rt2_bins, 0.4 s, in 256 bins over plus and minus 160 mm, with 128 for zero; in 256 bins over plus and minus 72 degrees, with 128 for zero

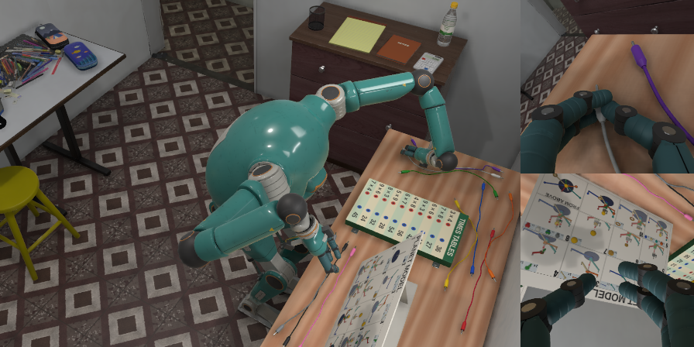R 368 -399 1080, 46 21 -86, -49 87 -5, 22, tips 0 -20 145, 12 19 147, -12 19 147. L 373 441 773, -65 54 -54, 76 44 -48, 0, tips 0 3 142, 12 -3 145, -12 -16 147. Base. Camera 562 -1157 2193, -33 61 -72, 88 48 0

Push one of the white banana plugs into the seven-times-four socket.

0 128 128 128 128 128 128 211 128 128 128 128 128 128 128 128 128 128 127 139 128 128 128 255 128 123 125 128 131 126 128 131 126 128 128 128
